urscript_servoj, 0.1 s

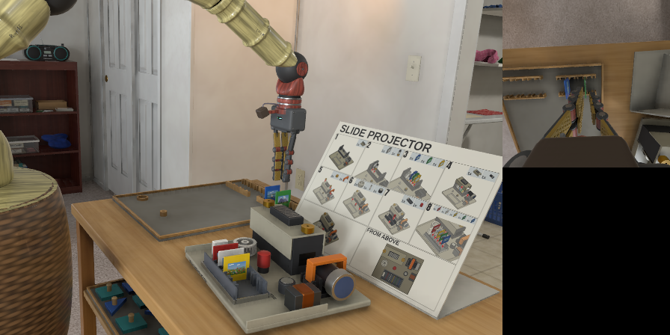R joints 4 43 22 58 0 57 4, 773 -48 104, -2 0 -100, -14 -99 0, 12. Torso joints 273. Base. Camera -126 -936 435, 64 73 -24, 76 -65 5
servoj([0.0665, 0.7574, 0.3865, 1.0137, -0.0009, 0.9976, 0.0757])
rq_move(232)
set_torso([0.273])
set_base([0.000, 0.000, 0.0000])

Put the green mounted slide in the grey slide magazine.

servoj([0.0619, 0.7790, 0.3963, 1.0062, 0.0006, 0.9620, 0.0755])
set_base([0.000, 0.000, 0.0003])
